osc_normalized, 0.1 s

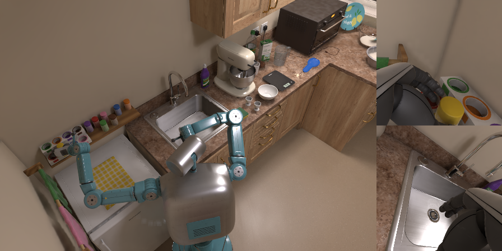R 410 3 1073, 0 0 -100, 100 0 0, 96, tips 15 -12 123, 21 106 124, 4 106 125. L 463 731 1155, 77 32 -54, 39 -92 0, 53, tips 15 -13 125, 21 -80 126, 4 -81 125. Base. Camera -638 98 2399, 65 -8 -75, -19 -98 -6

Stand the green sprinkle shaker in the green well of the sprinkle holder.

[0.000, 0.000, 0.000, 0.000, 0.000, 0.000, -1.00, 0.000, 0.000, 0.000, 0.000, 0.000, 0.000, 0.000, 0.000, 0.000, -0.049, -0.057, 0.064, 0.000, 0.000, 0.000, -0.11, 0.000, 0.000, 0.000, 0.000, 0.000, 0.000, 0.000, 0.000, 0.000, 0.000, 0.000, 0.000]
